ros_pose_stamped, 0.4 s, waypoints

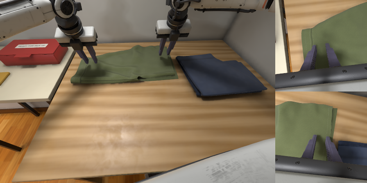R 630 -303 827, 33 -7 -94, -20 -98 0, 30. L 659 60 828, 33 -7 -94, -20 -98 0, 30. Base. Head -16 50. Camera 144 -21 1160, 62 -18 -77, -27 -96 0
right_pose: {position: {x: 0.6295, y: -0.3026, z: 0.8265}, orientation: {x: 0.980, y: -0.099, z: 0.172, w: 0.019}}
right_gripper: {position: 0.0301}
left_pose: {position: {x: 0.6587, y: 0.0603, z: 0.8280}, orientation: {x: 0.980, y: -0.099, z: 0.172, w: 0.018}}
left_gripper: {position: 0.0302}
base: {forward: 0.0000, left: 0.0000, turn_left: 0.000}
head: {pan: -0.278, tilt: 0.872}

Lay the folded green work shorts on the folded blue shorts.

right_pose: {position: {x: 0.6473, y: -0.2907, z: 0.8428}, orientation: {x: 0.978, y: -0.099, z: 0.185, w: 0.021}}
right_gripper: {position: 0.0463}
left_pose: {position: {x: 0.6441, y: 0.0524, z: 0.8444}, orientation: {x: 0.977, y: -0.102, z: 0.186, w: 0.021}}
left_gripper: {position: 0.0544}
base: {forward: -0.0001, left: 0.0000, turn_left: 0.000}
